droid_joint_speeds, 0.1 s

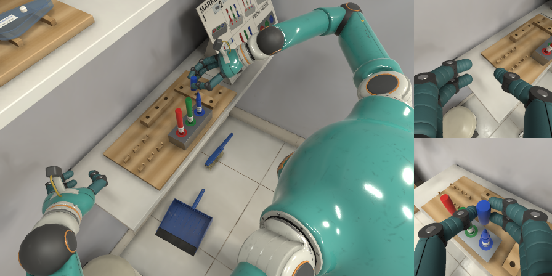R joints 92 73 -51 131 -121 48 -48, 521 -31 194, 56 66 -50, 77 -64 1, 13, tips 0 -15 145, 12 15 146, -12 16 146. L joints -8 83 56 121 -76 56 -98, 474 372 222, 70 -43 -57, -54 -84 -2, 29, tips 0 24 145, 12 -23 146, -12 -22 146. Torso joints 377. Base. Camera 64 391 790, 40 -41 -82, -73 -69 -2

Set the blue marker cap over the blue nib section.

[0.15, 0.06, -0.04, -0.03, 0.37, 0.15, -0.15, 1.00, 0.000, 0.000, 0.000, 0.000, 0.000, 0.000, 0.000, 0.000, 0.000, 0.00, 0.00, -0.01, -0.01, 0.00, 0.00, 0.00, 0.77, 0.000, 0.000, 0.000, 0.000, 0.000, 0.000, 0.000, 0.000, 0.000, 0.000, 0.000, 0.000, 0.00]
